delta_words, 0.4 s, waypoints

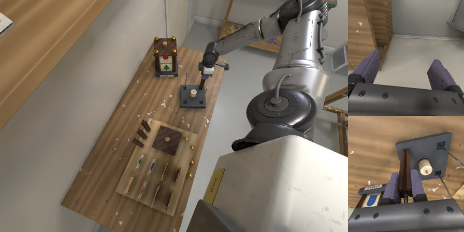R 185 685 535, 0 100 0, -2 0 -100, 21. L -346 573 -460, 0 100 0, -46 0 -89, 94. Base. Head -62 68. Camera 861, 0 93 37, 100 0 0

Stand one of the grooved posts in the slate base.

R right 1 down 4 away 1 tipaway 0 close 21 L right 0 B500500500
